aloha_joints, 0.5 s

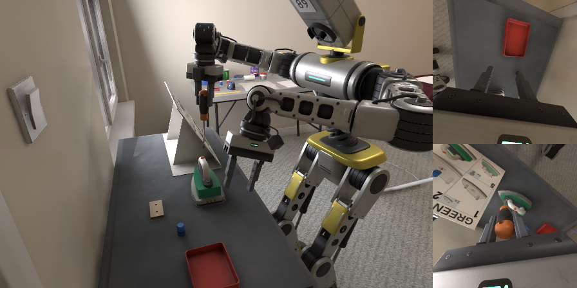R joints 107 33 -84 93 -79 101 -154, 460 -128 297, 8 1 -100, -58 82 -4, 33. L joints 94 46 -90 105 73 -86 -44, 511 204 187, 35 8 -93, 92 -24 32, 50. Torso joints 399. Base. Camera 783 717 574, -35 -83 -43, -91 41 -4
[1.638, 0.800, -1.563, 1.824, 1.278, -1.500, -0.767, 0.45, 1.867, 0.579, -1.471, 1.625, -1.370, 1.766, -2.682, 0.30, 0.399, 0.000, 0.000, 0.000]

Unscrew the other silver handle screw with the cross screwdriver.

[1.622, 0.658, -1.541, 1.728, 1.304, -1.596, -0.370, 0.45, 2.001, 0.821, -1.320, 2.070, -1.317, 1.768, -2.475, 0.00, 0.398, 0.000, 0.000, 0.000]
